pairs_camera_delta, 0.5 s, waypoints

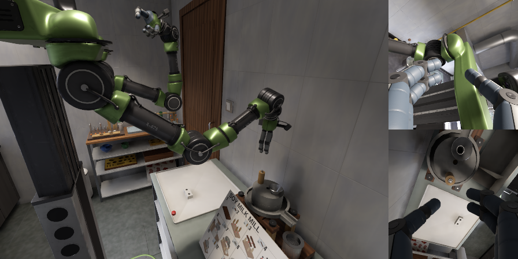R 323 84 820, -4 96 29, -56 21 -80, 38, tips 0 -27 145, 12 27 147, -12 28 147. L -200 -416 709, -15 53 -83, -57 -74 -36, 34, tips 0 26 145, 12 -25 147, -12 -25 147. Base. Camera 805, -1 -93 -36

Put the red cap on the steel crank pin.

R: position x=+0 y=-15 z=-7 rotation rx=+0.4 ry=+0.1 rz=-0.3 grip=+1 thumb thumb_x=+0 thumb_y=+0 thumb_z=+0 index index_x=+0 index_y=+0 index_z=+0 middle middle_x=+0 middle_y=+0 middle_z=+0 | L: position x=+0 y=-14 z=-6 rotation rx=-0.1 ry=+0.0 rz=+0.3 thumb thumb_x=+0 thumb_y=+0 thumb_z=+0 index index_x=+0 index_y=+0 index_z=+0 middle middle_x=+0 middle_y=+0 middle_z=+0 | base forward=+0 left=+0 turn_left=+0.0
